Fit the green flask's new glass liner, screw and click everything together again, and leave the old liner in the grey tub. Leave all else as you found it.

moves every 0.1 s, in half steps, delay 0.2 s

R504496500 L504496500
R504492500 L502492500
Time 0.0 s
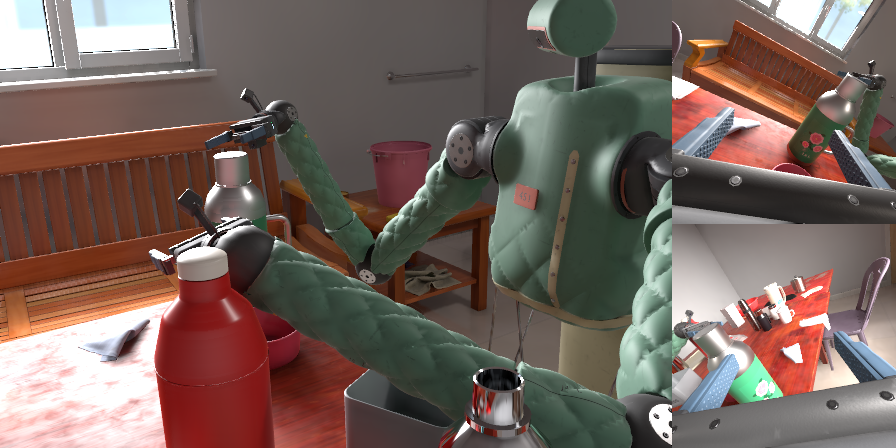C517 R431564630444514418420519557110e523665689 L442576487448513584581477554110e582612401

R502482500e498486498 L502482500e492490507
R502468500e500472498 L504470498e494476506
R504456500e500458500 L504456498e494464504
R506446500e494452502 L504446500e490458505
R504446500e492452503 L502446500e490458505
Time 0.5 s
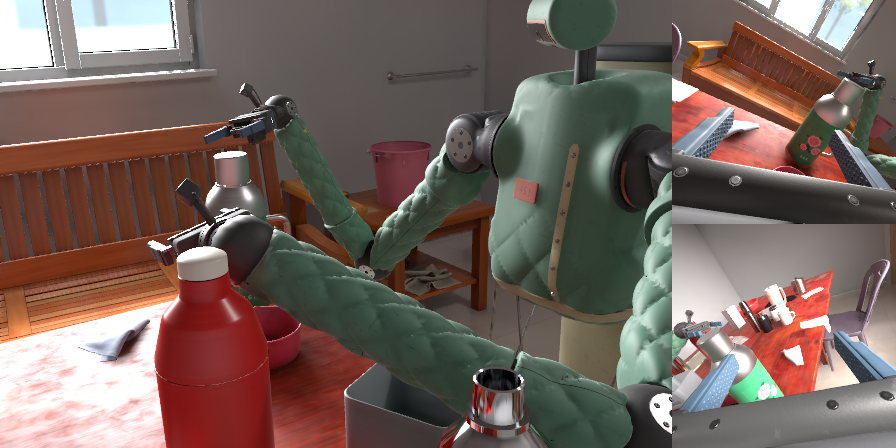C517 R431559630445514418420519557110e522661689 L442572486448513584581477554110e582609401

R502450500e496456500 L502452500e492460505
R502454498e498458500 L504456500e492462507
R502454498e498456500 L504454500e492462507
R504456500e500458498 L504456500e492462507
R504456500e500458498 L504456500e492462507
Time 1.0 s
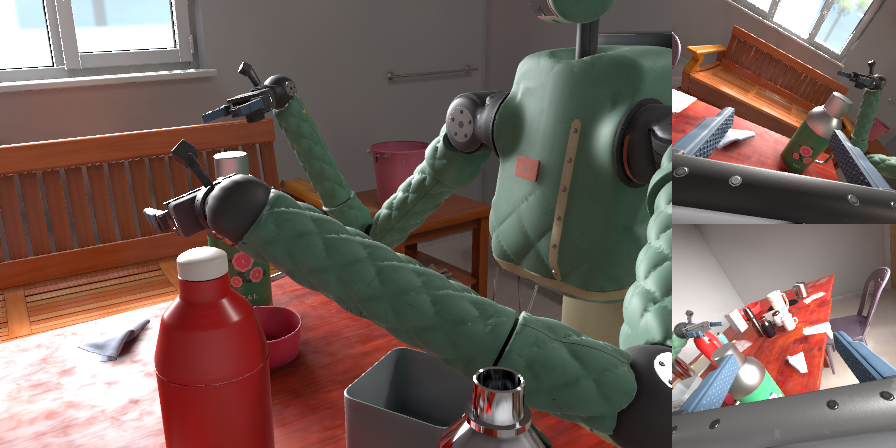C517 R431546630445514418420519557110e521649690 L442559486448514584581477554110e582597401

R504454500e498458498 L502454500e492462507
R504454500e498456500 L502454500e492462507
R504456500e500458498 L504456500e492462507
R504460500e502460496 L504460498e494464506
R504470500e506470494 L504470498e494472506
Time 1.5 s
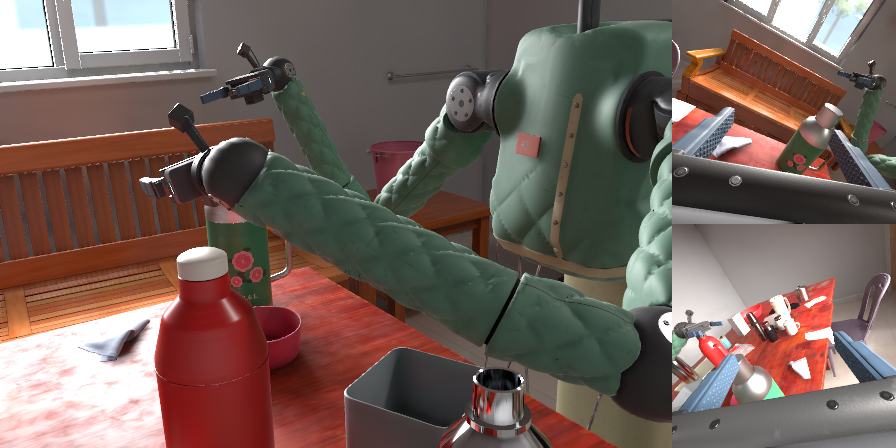C517 R431536630445514418420519557110e522638690 L442548487448513584581477554110e582586401

R502484500e504486496 Le494490506
hold
hold
L502494500
hold
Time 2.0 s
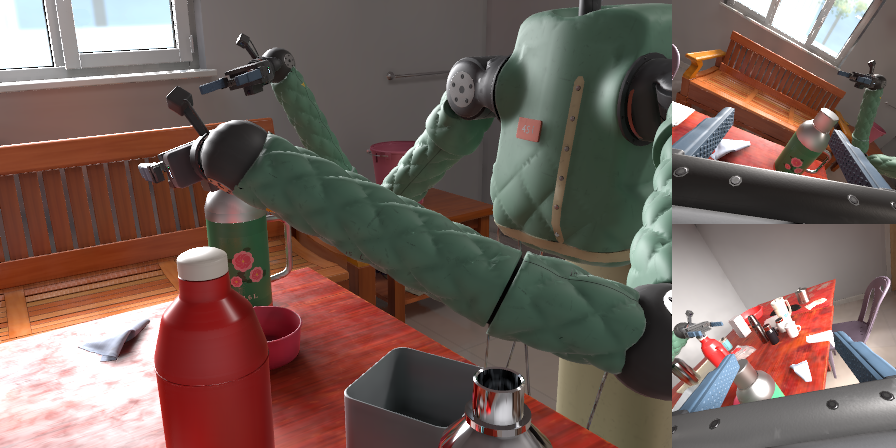C517 R431531630444514418420519557110e523632689 L442544486448514584581477554110e583579401

E501500
E516500
E545500
E580500
E606500
E616500
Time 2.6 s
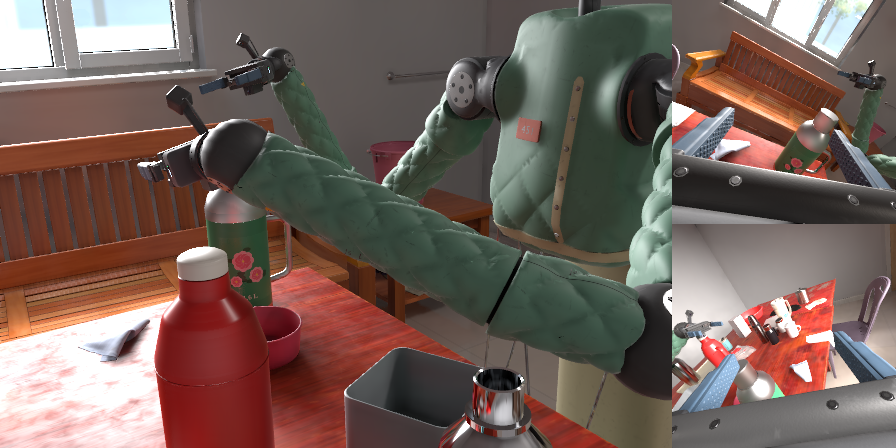C517 R431531630445514418420519557110e523632689 L442543486448514584581477554110e583579401

R504496499 E605500
E577500
hold
hold
hold
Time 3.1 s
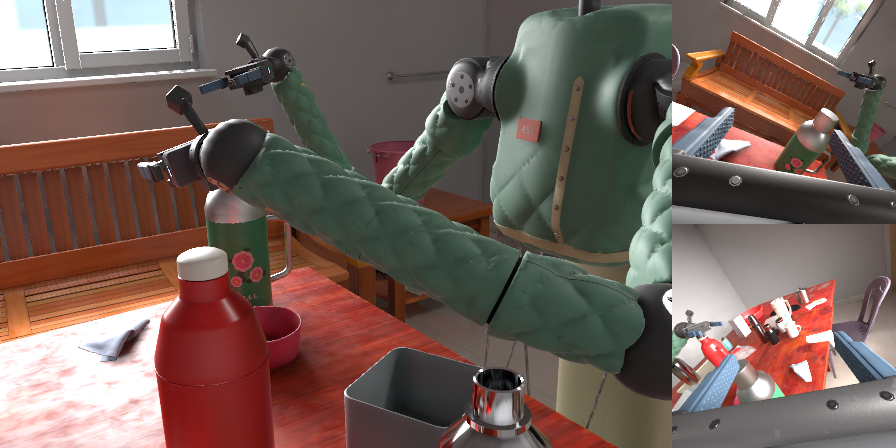C517 R431531630445514418420519557110e523632689 L442543486448513584581477554110e583579401

hold
hold
hold
hold
B496501497
B486505488
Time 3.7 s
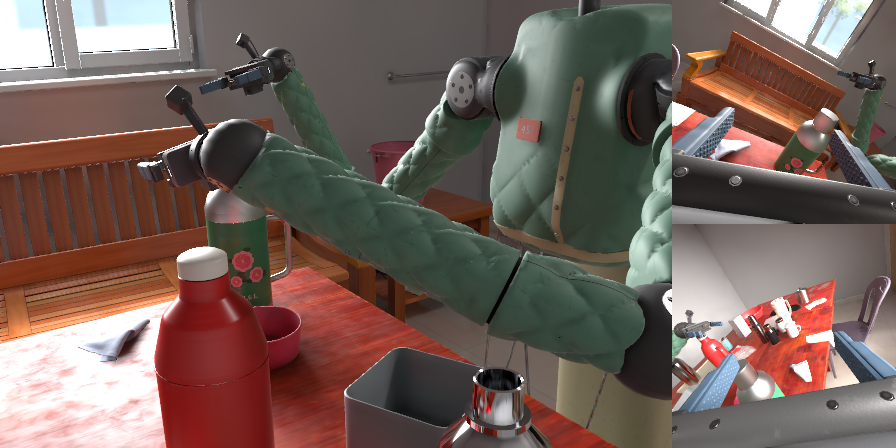C517 R431531630445514418420519557110e523632689 L442543486448514584581477554110e583579401

B472511475
B459516465
B451519458
B449519457
B454517460
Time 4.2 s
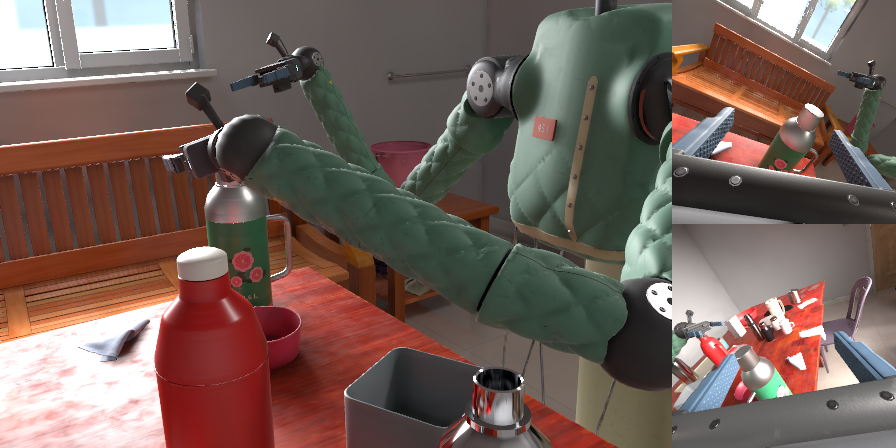C517 R451531649438514423425519564110e542632698 L449544505455514588585477547110e583579407

B463514467
B475509478
B490504490
hold
hold
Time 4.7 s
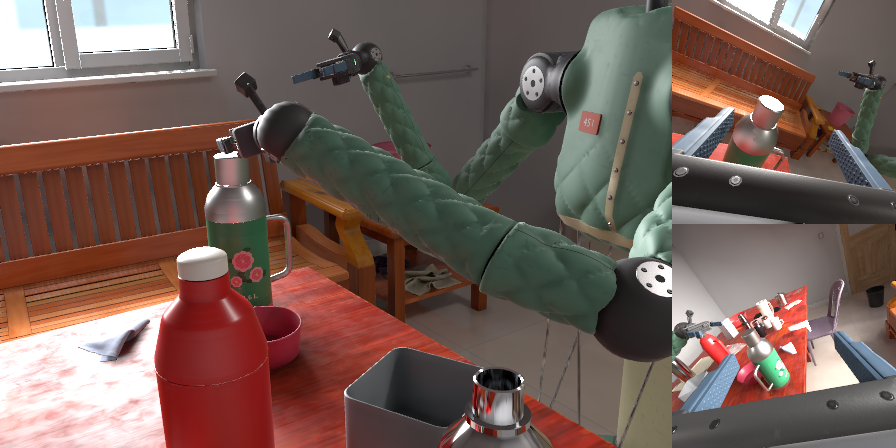C517 R481531673430514430433519572110e581632712 L463543530466513593590477537110e584580419

hold
hold
hold
hold
hold
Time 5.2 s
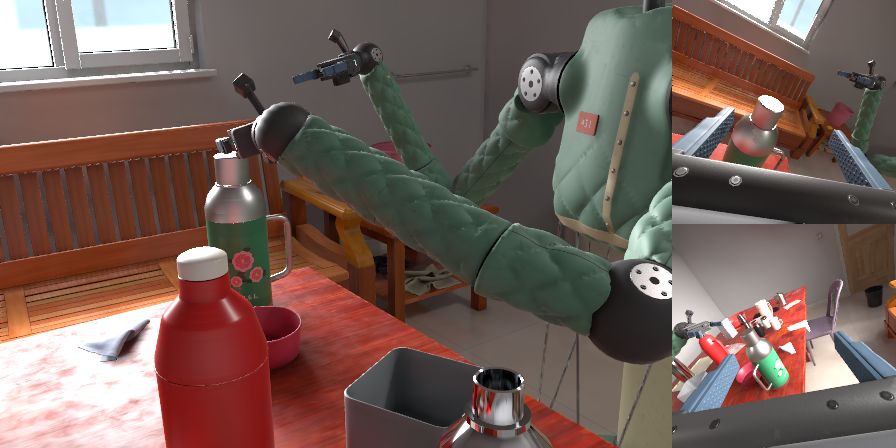C517 R481531673429514431433519572110e582632713 L463543530466514593590477536110e584579419

hold
hold
R499504482502496501500 L504492500497498507500
R492512462501492503500 L503490499494494515500
R482522438503488503500 L499486497489490521500
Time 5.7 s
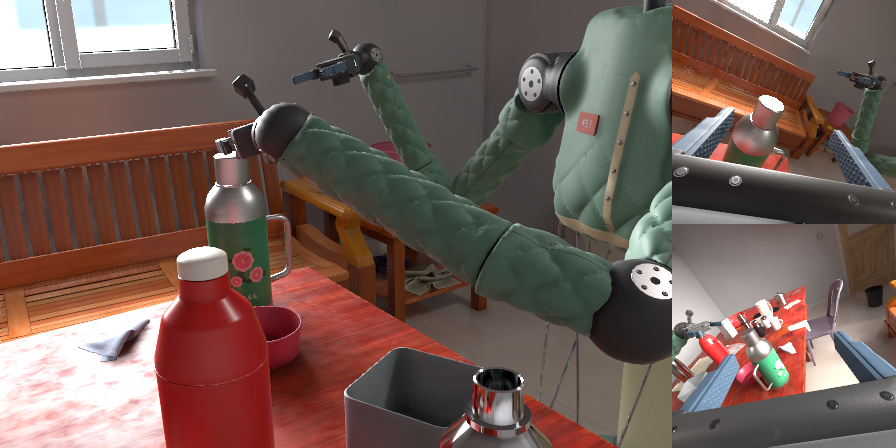C517 R481531672430514430433519572110e582632713 L463544530466514593590478537110e584579419

R475530420503484503480 L496484498485488531500
R470536410502482505500 L496478498479484539500
R470538405504482506500 L496474498476482548500
R472536406504482506500 L494464498472478558500
R472536406504480506500e466510467 L493462497466474566480e505464483
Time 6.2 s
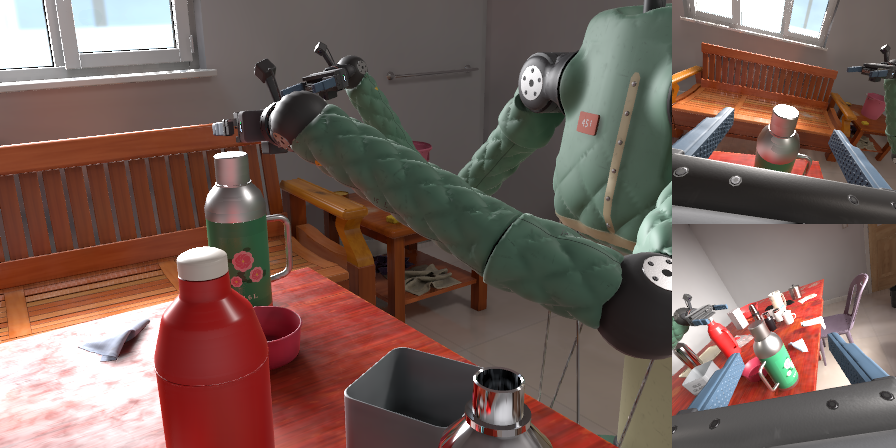C517 R474540653439514422423515562090e579634708 L461540530452515586588508548110e586576416

R473534413503482503500 L494462500466476566500e502464486
R476530423503484503500 L493464501468478562500e495474496
R477530425503484503500 L491464505466480566500e490516513
R475532420503484503500 L492462510462480571500e482554534
R472534417504484506500 L490464509461478573500e479572545
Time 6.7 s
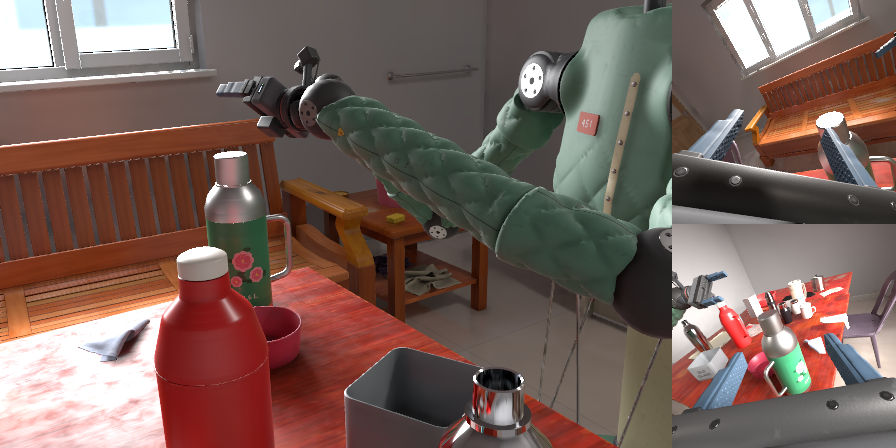C517 R466549630452514413414510549090e572636701 L458531530429502571553567551090e588568412

R471534412504482506500 L491460511460478576500
R472536406504480506500 L491460516455478581500
R471538408504482506500e452504448 L492464520455480581500
R471538408505482504500e453506441 L492466525455482583500
R473534413503482503500 L493472527455482581500
